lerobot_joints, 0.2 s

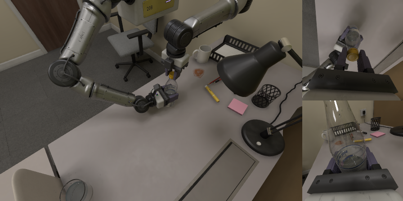R joints 32 60 -77 103 8 37 -144, 396 -180 88, 26 97 0, 97 -26 0, 57. L joints 88 -11 -97 86 -91 83 -164, 393 -191 216, 0 0 -100, 99 16 0, 30. Torso joints 335. Camera 689 -540 633, -47 36 -80, 64 77 -3
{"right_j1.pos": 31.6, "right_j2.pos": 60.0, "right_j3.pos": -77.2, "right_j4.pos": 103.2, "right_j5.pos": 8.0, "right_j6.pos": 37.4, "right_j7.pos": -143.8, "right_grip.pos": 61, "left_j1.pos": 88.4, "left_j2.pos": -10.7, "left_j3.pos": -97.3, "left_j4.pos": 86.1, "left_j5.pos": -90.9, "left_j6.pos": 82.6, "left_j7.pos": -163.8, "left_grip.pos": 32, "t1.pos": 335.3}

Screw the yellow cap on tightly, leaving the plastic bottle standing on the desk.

{"right_j1.pos": 32.2, "right_j2.pos": 59.9, "right_j3.pos": -77.8, "right_j4.pos": 102.8, "right_j5.pos": 7.2, "right_j6.pos": 38.5, "right_j7.pos": -143.1, "right_grip.pos": 54, "left_j1.pos": 88.4, "left_j2.pos": -10.6, "left_j3.pos": -97.4, "left_j4.pos": 86.2, "left_j5.pos": -91.0, "left_j6.pos": 82.5, "left_j7.pos": -164.7, "left_grip.pos": 0, "t1.pos": 335.3}
